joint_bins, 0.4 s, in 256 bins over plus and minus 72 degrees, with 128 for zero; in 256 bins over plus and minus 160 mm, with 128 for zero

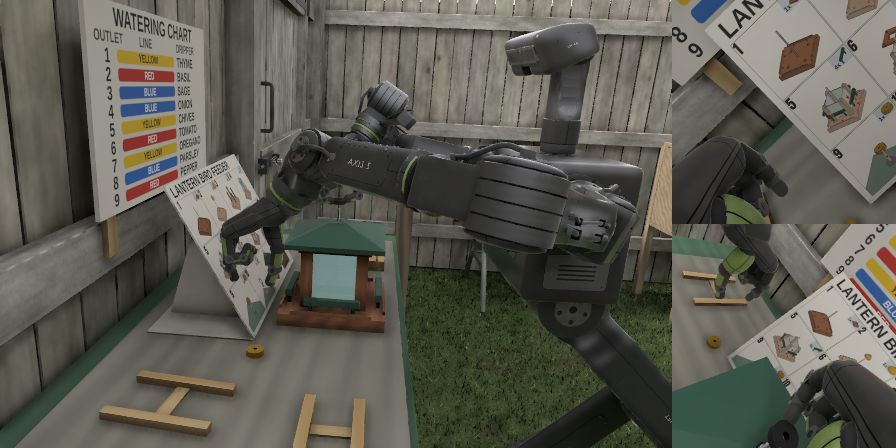R joints 98 27 -68 115 75 -92 60, 421 -8 1045, 0 1 -100, 89 45 0, 11, tips 18 28 106, 18 64 108, 6 45 63, -10 42 56, -22 41 51. L joints 112 51 -104 101 81 -61 42, 549 210 977, 0 -1 -100, -98 22 0, 27, tips 15 -18 124, 15 -76 125, 6 -43 74, -10 -40 66, -21 -39 60. Torso joints 329. Base. Camera 415 971 1271, 1 -97 -26, -100 -2 4

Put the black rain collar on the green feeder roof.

125 131 128 132 124 131 131 0 128 128 128 128 128 128 128 128 128 128 128 128 128 128 128 128 128 128 128 128 128 128 72 128 128 128 128 128 128 128 128 128 128 128 128 128 128 128 128 128 128 128
